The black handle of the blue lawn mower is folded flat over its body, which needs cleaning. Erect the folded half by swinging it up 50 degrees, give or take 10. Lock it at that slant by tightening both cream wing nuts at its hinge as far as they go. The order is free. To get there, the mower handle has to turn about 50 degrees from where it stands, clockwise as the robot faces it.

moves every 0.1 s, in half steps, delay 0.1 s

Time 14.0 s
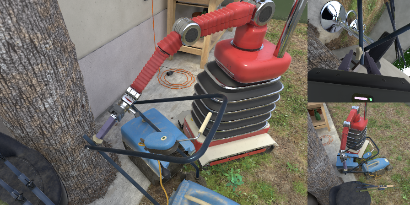C540 R426691408444539427511416447044

hold
hold
R500496500500500500467
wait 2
R503498500
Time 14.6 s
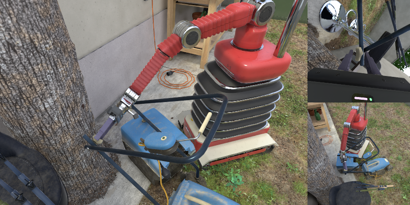C540 R425691407443539427511416447044

hold
hold
hold
hold
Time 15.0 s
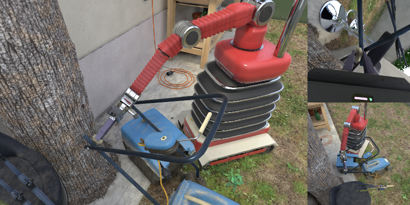C540 R425692407443539427511416447028

hold
R500498500496504493500
R500496500491508484500
R500496500484512477500
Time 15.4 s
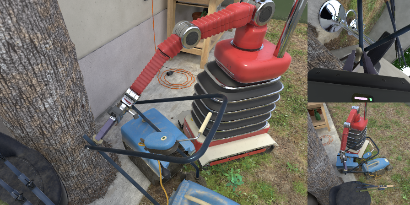C540 R425691407443538427510415448027

R501496501480514472500
R501498501477516469500
R500498500477518466500
R500498500479518465500
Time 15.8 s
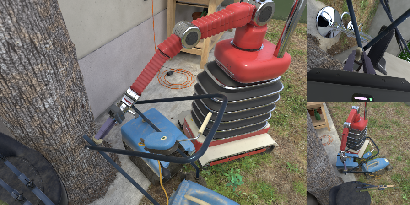C540 R425691407443537426492409460025

R501498499479516465500
R501498499479516465500
R501498499479516465500
R501496499479516465500
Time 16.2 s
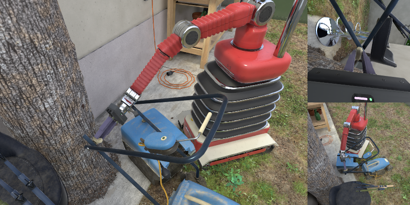C540 R425691408443537427469408477023

R502496496477516466500
R502496496477516466500
R502496496477514466500
R503496497480512469500
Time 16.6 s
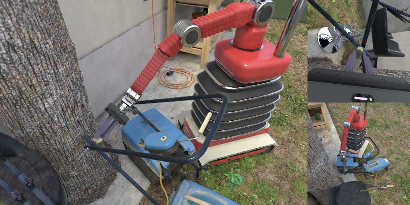C540 R425691408442538428450414495021

R502496496484510477523
R502494496489506485500
hold
R502494496
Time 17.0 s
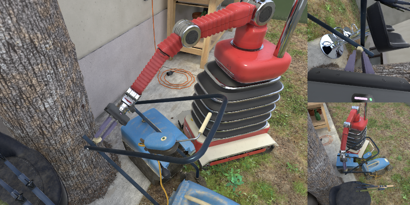C540 R425692408443538427438422508020

hold
hold
hold
hold
R499498499503506497500
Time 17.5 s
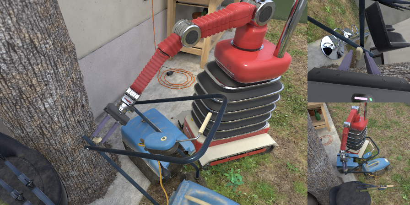C540 R425691408443538427437423509044

R497498497504510496500
R496498496505514493500
R496502498506516492500
R494500497505518493500
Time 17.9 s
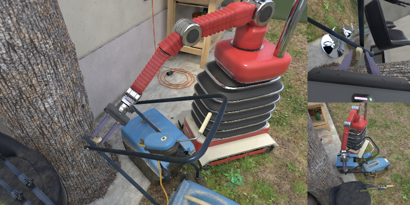C540 R425691407440541431435425511044

R496498496506516495500
R500500497504512496500
R499498499503508497500
hold
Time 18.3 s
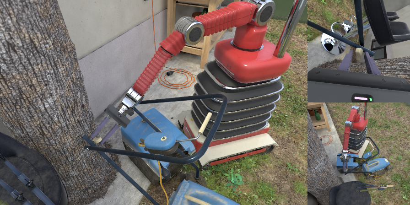C540 R424692407436546439433427515044

hold
hold
R500496500500500500467
hold
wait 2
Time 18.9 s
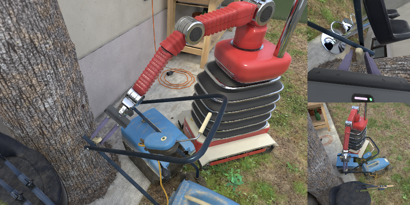C540 R424692407435547441433427516044

hold
hold
hold
R503496500
